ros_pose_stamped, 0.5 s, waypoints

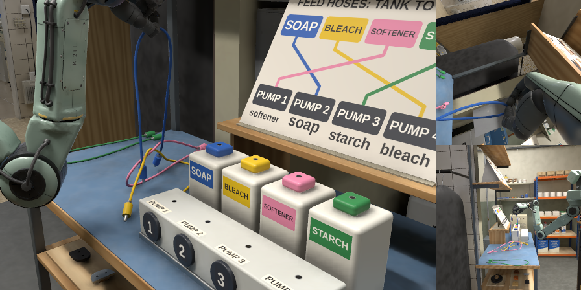R 470 423 366, 43 62 -66, -35 79 51, 0, tips 22 47 130, 25 65 131, 8 54 75, -14 51 67. Base. Camera 904 -453 443, -31 89 -32, 94 33 0
pose: {position: {x: 0.4700, y: 0.4227, z: 0.3661}, orientation: {x: -0.099, y: 0.906, z: 0.310, w: 0.271}}
gripper: {position: 0.0000}
thumb: {thumb_x: 0.0217, thumb_y: 0.0471, thumb_z: 0.1296}
index: {index_x: 0.0249, index_y: 0.0647, index_z: 0.1310}
middle: {middle_x: 0.0081, middle_y: 0.0541, middle_z: 0.0751}
ring: {ring_x: -0.0141, ring_y: 0.0514, ring_z: 0.0675}
base: {forward: 0.0000, left: 0.0000, turn_left: 0.000}

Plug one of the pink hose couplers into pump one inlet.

pose: {position: {x: 0.4786, y: 0.4210, z: 0.3997}, orientation: {x: -0.071, y: 0.904, z: 0.321, w: 0.274}}
thumb: {thumb_x: 0.0261, thumb_y: 0.0700, thumb_z: 0.1136}
index: {index_x: 0.0295, index_y: 0.0437, index_z: 0.1160}
middle: {middle_x: 0.0081, middle_y: 0.0541, middle_z: 0.0752}
ring: {ring_x: -0.0142, ring_y: 0.0513, ring_z: 0.0676}
